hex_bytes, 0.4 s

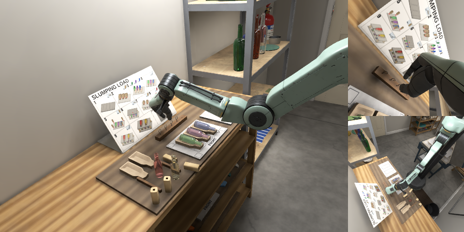R -95 585 1012, 27 91 31, -76 0 65, 8, tips 20 37 149, 21 75 150, 8 52 89, -14 48 79. Base. Camera 697, -5 50 86, 100 10 0

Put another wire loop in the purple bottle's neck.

86086F84B7A1753733EF8800800800800800800800800800800800800800800800
